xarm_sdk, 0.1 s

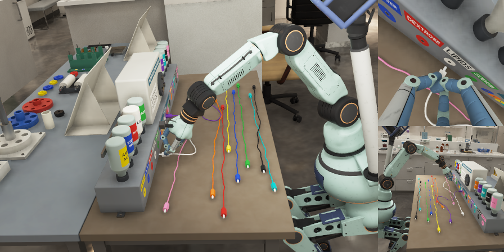R 633 207 61, 56 0 -83, 13 -99 8, 5, tips 0 -7 145, -11 -6 126, -6 12 149. Base. Camera 403 1345 767, 11 -88 -47, -99 -8 -9
arm.set_servo_cartesian([632.9, 206.7, 61.2, 174.2, -33.7, 10.7])
arm.set_gripper_position(32)
arm.move_thumb(0.0, -6.8, 145.2)
arm.move_index(-10.5, -5.9, 126.3)
arm.move_middle(-6.1, 11.7, 148.9)
base.move(0.0, 0.0, 0.0)

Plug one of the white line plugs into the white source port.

arm.set_servo_cartesian([637.0, 206.8, 61.1, 174.6, -33.4, 10.0])
arm.set_gripper_position(0)
arm.move_thumb(0.0, 6.6, 136.5)
arm.move_index(-10.1, -6.3, 127.2)
arm.move_middle(3.4, -3.8, 141.7)
